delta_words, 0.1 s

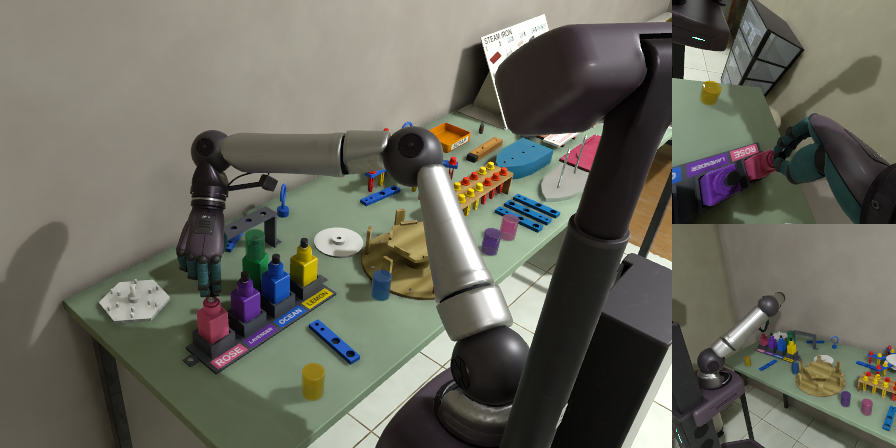R -179 737 876, -3 100 -6, -1 -6 -100, 5, tips 15 37 124, 24 56 125, 6 58 125, -10 43 57, -21 41 52. Base. Camera 880, 3 56 83, 100 -5 0

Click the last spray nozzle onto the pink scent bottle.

R down 6 away 1 tipaway 0 close 5t503525489i497488495m499487493r500500500l500500500
